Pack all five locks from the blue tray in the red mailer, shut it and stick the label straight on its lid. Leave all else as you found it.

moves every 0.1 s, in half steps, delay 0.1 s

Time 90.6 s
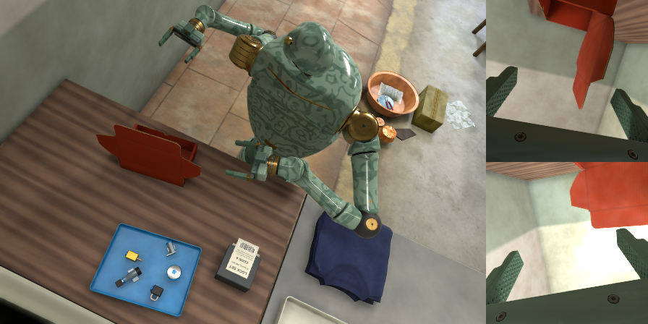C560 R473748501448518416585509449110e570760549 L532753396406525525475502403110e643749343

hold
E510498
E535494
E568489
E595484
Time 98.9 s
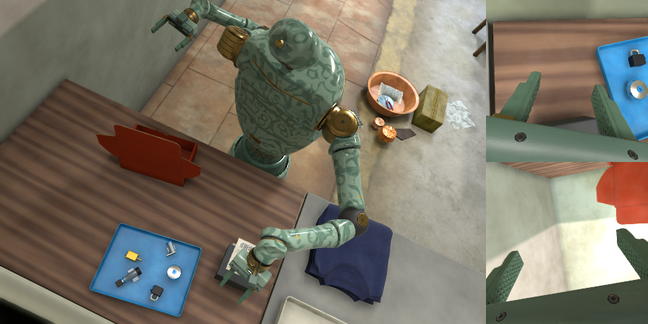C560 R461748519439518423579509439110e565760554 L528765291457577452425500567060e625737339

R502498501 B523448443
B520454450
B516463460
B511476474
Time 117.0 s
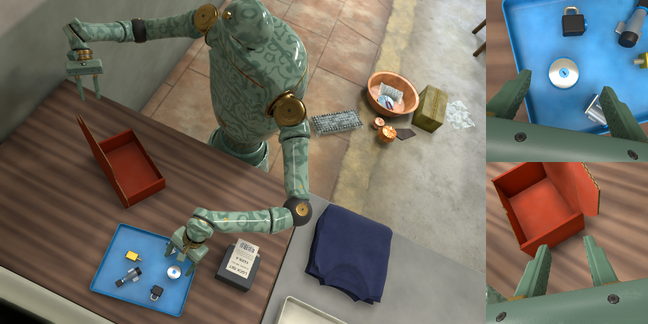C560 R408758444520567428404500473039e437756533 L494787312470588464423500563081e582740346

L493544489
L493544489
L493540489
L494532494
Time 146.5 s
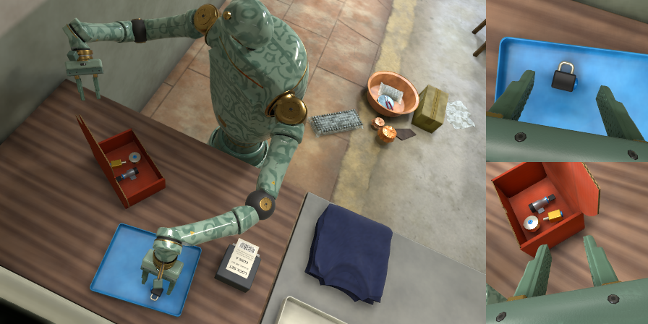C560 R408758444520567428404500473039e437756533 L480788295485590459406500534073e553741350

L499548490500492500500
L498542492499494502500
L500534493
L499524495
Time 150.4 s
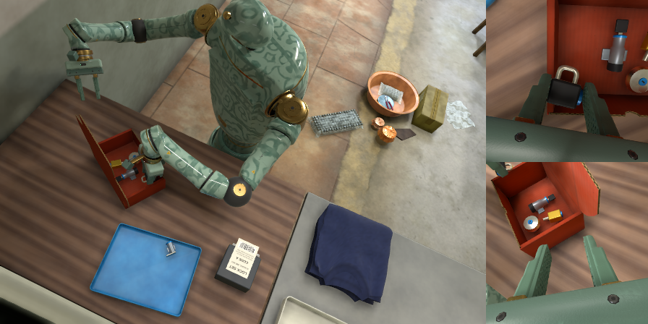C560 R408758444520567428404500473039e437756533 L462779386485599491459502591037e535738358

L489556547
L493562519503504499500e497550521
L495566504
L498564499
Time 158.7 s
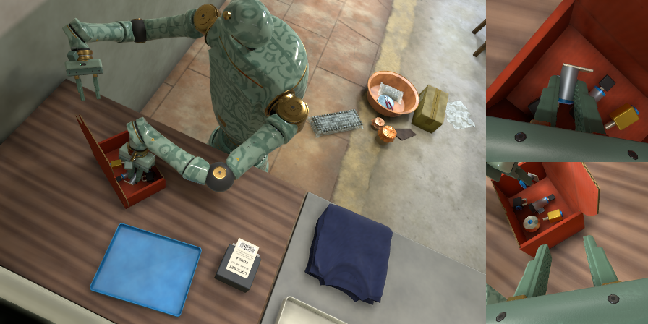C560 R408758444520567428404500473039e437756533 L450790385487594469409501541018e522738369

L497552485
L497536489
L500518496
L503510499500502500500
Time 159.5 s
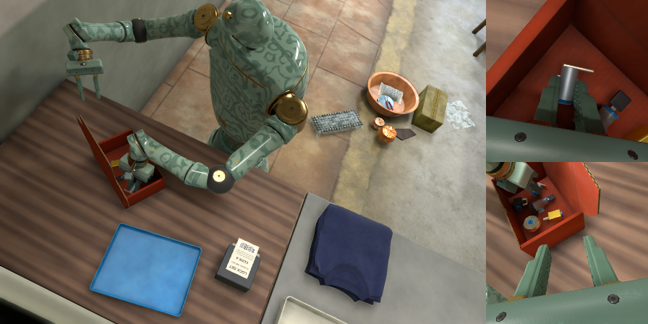C560 R408758444520567428404500473039e437756533 L449801382485594468409500542018e523745370

R498498496500498500500 L501498498500500500500
R498498496500496500500 L504482505
R498498496500496500500 L506464510
R498496496 L507442516
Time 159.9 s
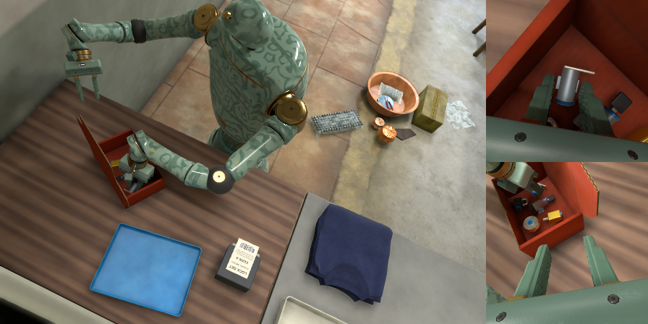C560 R408758443521567429404500472039e436756532 L449801382486594469409500542030e523745370

R498496496500498500500 L509422517
R498498496500496500500 L511408509502506501500
R497498494 L514408496501514503500
R497498494499496502500 L516426477499524506500e535478465
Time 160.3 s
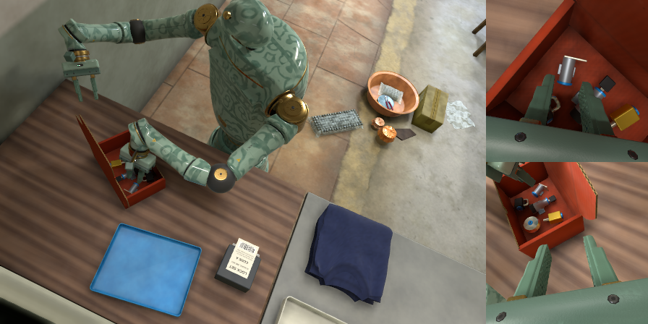C560 R407758442523567429405501469039e436755530 L451786385484594469410499543030e523736367

R497496494499496502500 L515448458499532509500
R495496493500494500500 L514462448499536509500
R493496492500494500500 L515468446500536512500
R493496492498494499500 L514470448500536512500
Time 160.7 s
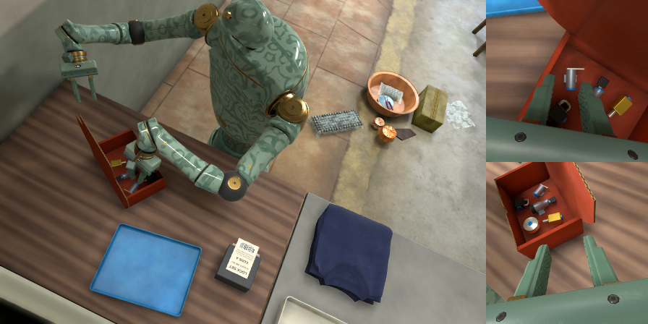C560 R406757441525566430406500466039e435754527 L454773377473592473422494562030e532734359

R494496490498494499500 L514470448498538511500
R494498490500494500500 L514472448498538511500
R493496492500494500500 L513472450498536511500
R493496492500494500500 L513474454498536511500
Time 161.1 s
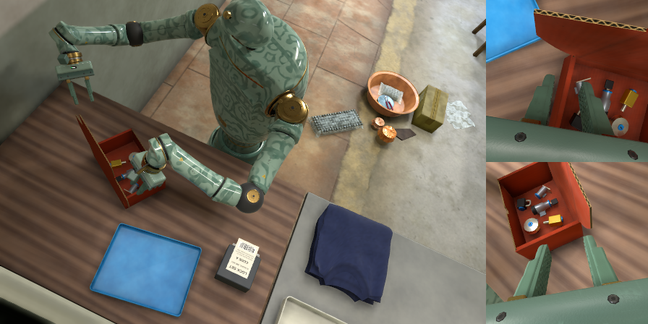C560 R404757439529566431408501462039e434752524 L457767366459589482442489581030e545736352

R493496492500494500500 L510474459498536511500
R493496492499494502500 L508478463501536510500
R493496492499494502500 L507478467500538512500
R493496492498494499500 L505480471498538511500
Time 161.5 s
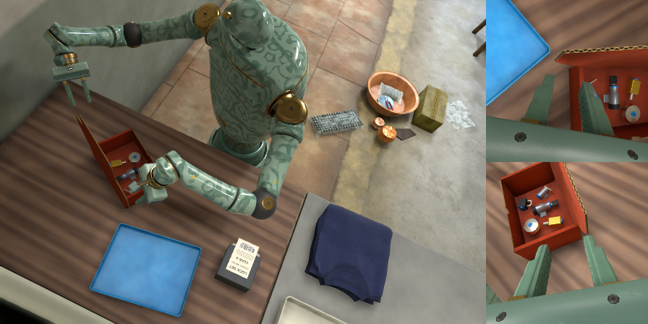C560 R403756437532566432410500457039e433750520 L459761357449586495466486593030e555738349

R494496490498494499500 L503482474498536511503
R494496490500494500500 L501484478500536512500
R493496492500494500500 L501486482500536512500
R493496492500494500500 L502488485498536511500
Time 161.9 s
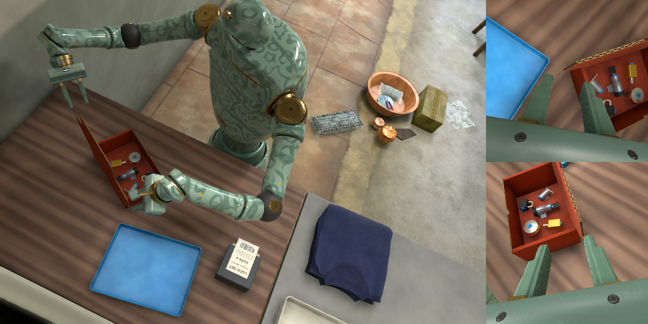C560 R401756434536565433412501453039e432747515 L459757352442581509494485599033e559739348

R493498492500494500500 L500488488497538512500
R493496492499492502500 L496490491499538513500
R493496492 L497490494500536512503
R495496493500496500500 L496492495498536511500
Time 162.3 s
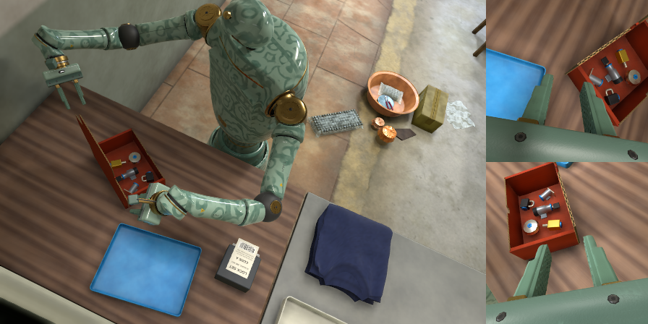C560 R399755433539565435414500449039e432744510 L459755349440576525523486596033e558741348

R496498495500496500500 L497494498498536511500
R496498495500496500500 L496494500500536512500
R498498496500496500500 L495494501500536512500
R498496496 L495494501499536513500
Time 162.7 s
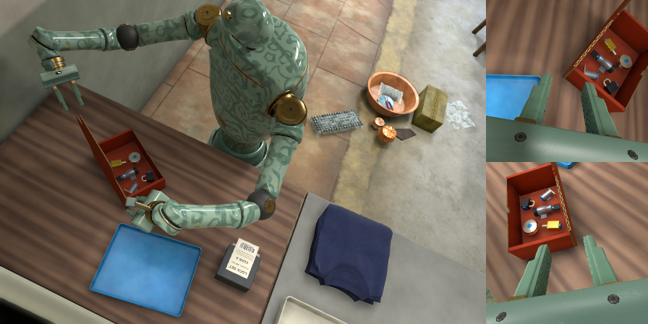C560 R398755431541565436416500446039e431741507 L458754348443571541549490587036e553741350

R498496496498498499500 L494496503499536513504
R498498496 L494496503498534511500
R498498496499498502500 L496496502498534511500
R497498498499496502500 L496496502499530509500
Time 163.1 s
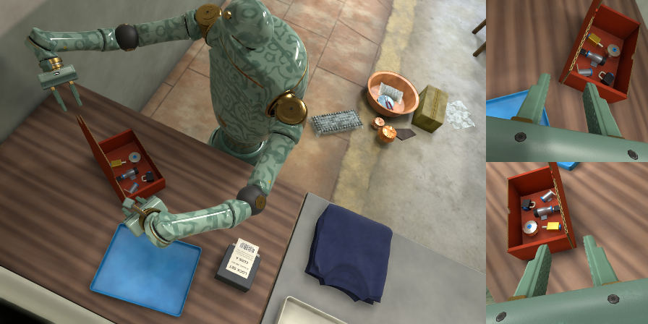C560 R398755430543564436417501444039e431740505 L457753348449566555570496571040e545739353

R498498499 L499498502500522507500
R501496498500498500500
L502498501
hold
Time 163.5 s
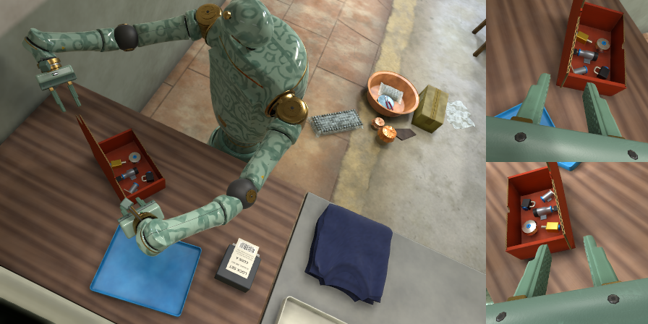C560 R397755430544564437418500443039e431738503 L456753348455564563581500558040e538735355

hold
R499500502 L500500500
hold
R504502498 L498502503
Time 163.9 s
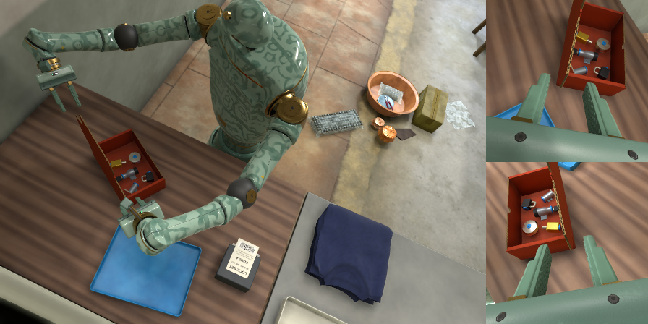C560 R397755429544564437418500443039e431738503 L456752348455564562581500559040e538735355

R508508491 L494508510500502500500
R513518482500498500493 L489516519500502500492
R519524476500496500500 L484524528
R521528473500496500487 L482528531499502502488
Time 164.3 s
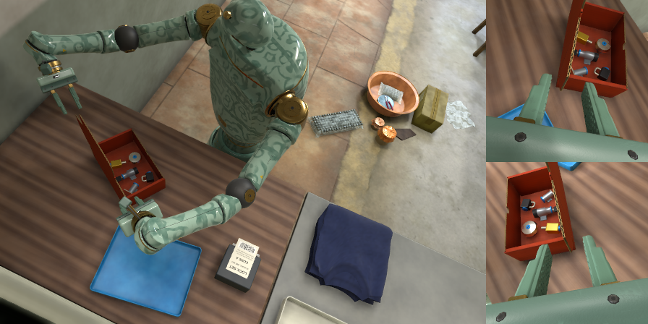C560 R398757427544564438419500442032e432739501 L455754350456564563582500558032e537736356

R522528471 L482528531
R519524476499500502493 L483524525500500500492
R516518481 L486518520
R511510490 L495510513
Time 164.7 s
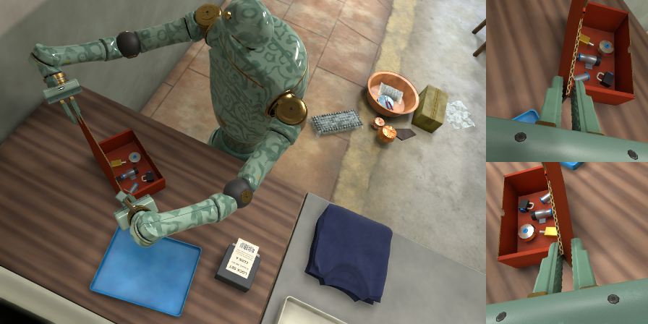C560 R402763421545564438420500440012e434743499 L450760356456564563582500557012e536741358

L499504506
hold
hold
hold
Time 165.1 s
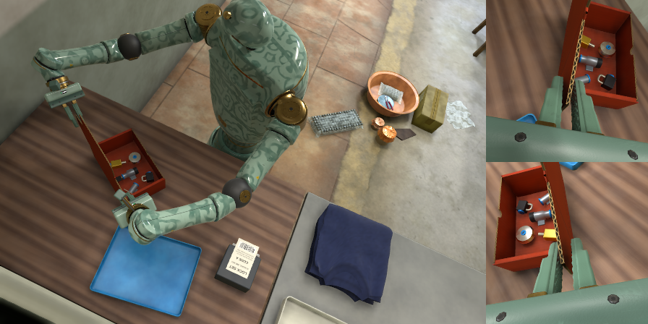C560 R404764420545564438420499441012e434744498 L449762358456564563582500557012e536742359

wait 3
R502498501
hold
hold
R502498504500504500497 L502498501500496500497
R502498504500510500500 L503498502500492500500
R507498504500514500497 L507498504499486502497
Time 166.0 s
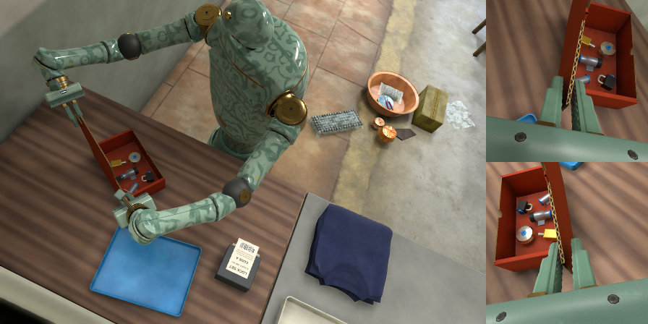C560 R404764420545564438419499441012e434745499 L449762358456564563582500558012e536742358

R509498505500518500500 L508498507499482502500
R509498505500524500500 L508498507500476500500
R510498506501530498500 L508498510501472498500
R511498504501530498500 L510498511501470498500
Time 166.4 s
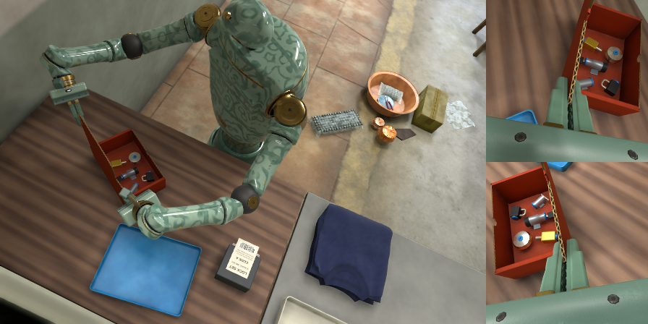C560 R405764421537565433413499451003e435751506 L450762358448564556574501567002e544748356

R513500505500532500500 L509498512500468500500
R513500505500532500500 L507498511500468500500
R513500505500532500500 L506498513501468498500
R512500503501532498500 L506498513501468498500
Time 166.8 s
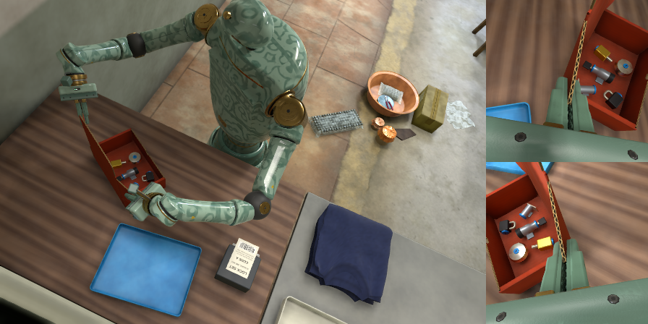C560 R407764422521564426404499472003e437758516 L452762360436564543557501582002e554752354

R512500503501532498500e511522520 L506498513501470498500
R513500501501532498500 L506498513501470498500
R513500501500532500500 L504498514500470500500
R513500501500532500500 L504498514500468500500
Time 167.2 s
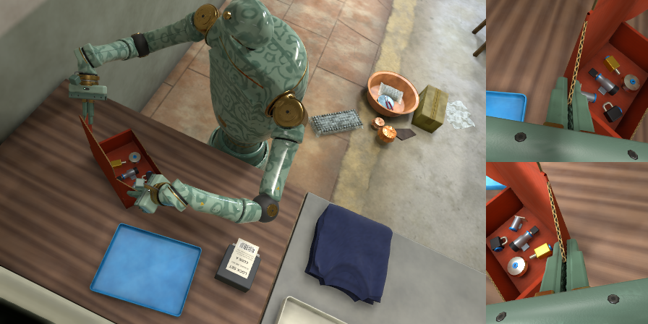C560 R409764422500564423400500499003e439763521 L453762362427564525533501594002e561754352

R512500500501532498500 L504496514501468498500
R513500498501534498500 L501496514501466498500
R514500496503536499500 L501498514500464500500
R514500496501538498500 L500498516500464500500
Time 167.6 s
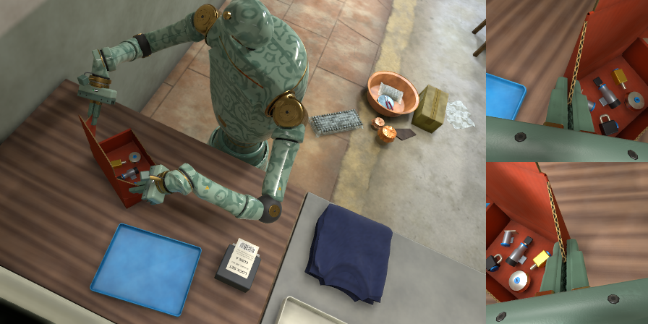C560 R412764422484564425402500521003e441765523 L454762365424564509512501599002e563755352

R514502496500538500500 L500496516500464500500
R512502495500538500500 L498498515500464500500
R511502493501536498500e513516459 L498500515500466500500
R510502492503534499500 L496500514500468500500
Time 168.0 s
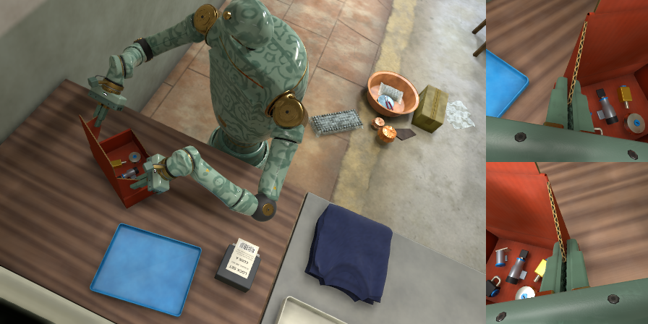C560 R415764421461563433414500550003e442768519 L454762368425564484480501598002e558757354

R508502493502532501500 L495498513500470500500
R506502494500530500500 L496496511499472502500
R506502494500526500500 L496498511499476502500
R506504494499524502500 L498500511498478503500
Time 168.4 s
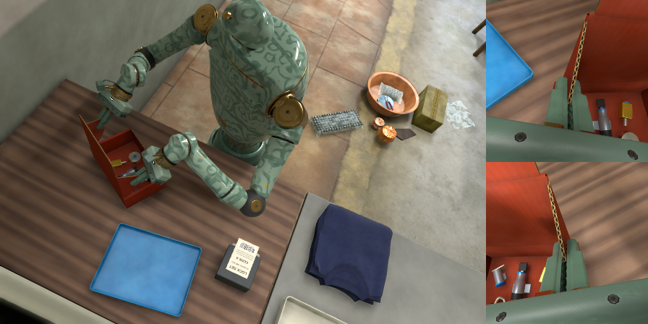C560 R417764420448563443426500568003e445770510 L453762370430564469460501591002e550759358

R506506497497522505500 L500502512498480508500
R511508502494520510500 L504504514493482512500
R513510505490518513500 L507506516491484516500
R514512508488514516500 L512508516489488519500
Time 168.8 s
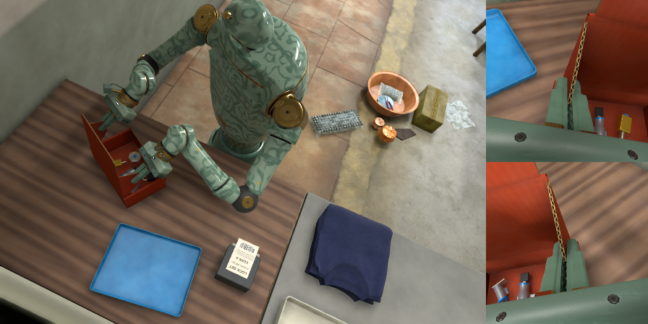C560 R419764419435559452440500580003e449774504 L453763372434559454443500582002e545762363

R514514508486510520500 L514510515487492522500
R514518513484506523500 L517512515483496525500
R515520514483502525500e501510549 L517514515482500527500
R516524516481502528500e501508554 L519518516478502529500
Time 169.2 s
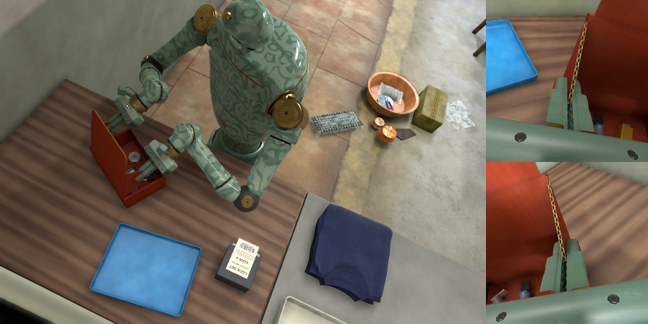C560 R423767420424543451446502584003e452778510 L456765375429543444437499578003e549768365

R518528517480502530500e507510551 L520522517479502532500
R516528516482502527500e511510541 L519522516481500528500
R514528513483502525500 L516520512483500525500
R508524510488502521500 L513516510488500521500
